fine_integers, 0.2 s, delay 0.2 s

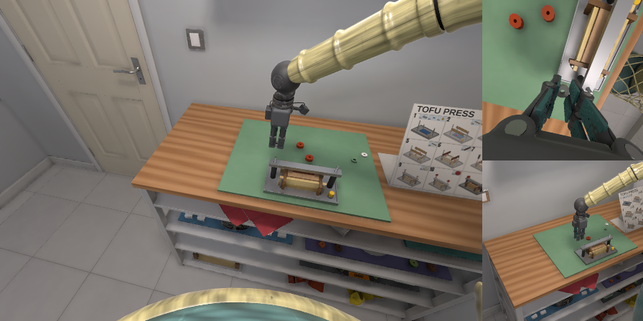R 736 -95 152, 1 0 -100, -98 18 -1, 18. Base. Camera 132 3 640, 72 3 -70, 5 -100 0
73621,-9503,15216,-20104,24041,-137,1773,0,0,0

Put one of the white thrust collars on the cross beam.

68253,-9074,15882,-20163,24107,-44,7,-10,2,-3
